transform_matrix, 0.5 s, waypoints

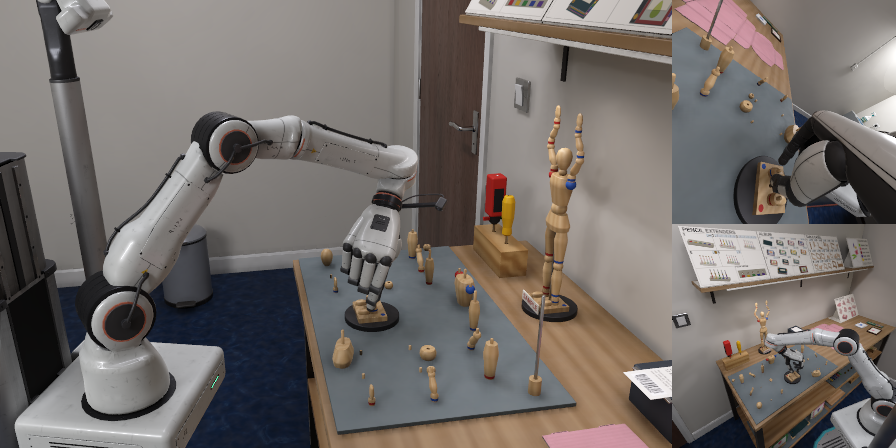R 493 279 69, -18 -3 -98, -10 -99 5, 7, tips 22 46 176, 22 87 178, 9 61 103, -14 57 91, -30 55 83. Camera 626 -925 697, -16 92 -35, 99 16 -3
matrix: 0.979 -0.103 -0.175 0.493 -0.110 -0.993 -0.032 0.279 -0.171 0.051 -0.984 0.069; gripper: 0.007; thumb: 0.022 0.046 0.176; index: 0.022 0.087 0.178; middle: 0.009 0.061 0.103; ring: -0.014 0.057 0.091; little: -0.030 0.055 0.083

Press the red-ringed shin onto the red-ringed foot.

matrix: 0.979 -0.103 -0.175 0.493 -0.110 -0.993 -0.032 0.280 -0.171 0.051 -0.984 0.077; middle: 0.008 0.062 0.106; ring: -0.014 0.057 0.094; little: -0.030 0.055 0.084
